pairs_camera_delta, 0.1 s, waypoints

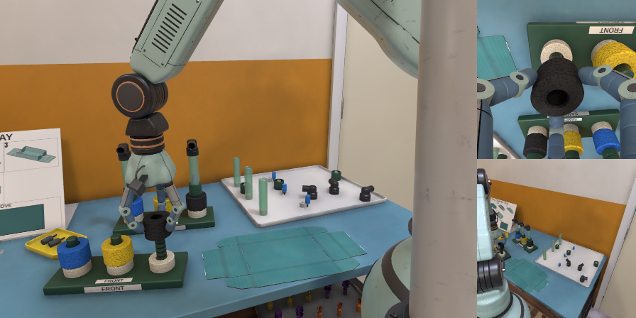R -163 124 592, 2 94 33, -89 -14 44, 50, tips 0 -31 147, 29 17 146, -29 17 146. Base. Camera 406, -3 -96 -28

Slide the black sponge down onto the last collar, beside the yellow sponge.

position x=+0 y=+4 z=+1 rotation rx=+0.4 ry=-0.1 rz=-0.1 grip=-15 thumb thumb_x=+0 thumb_y=+3 thumb_z=-1 index index_x=-4 index_y=-2 index_z=-1 middle middle_x=+4 middle_y=-2 middle_z=-2 | base forward=+0 left=+1 turn_left=+0.0
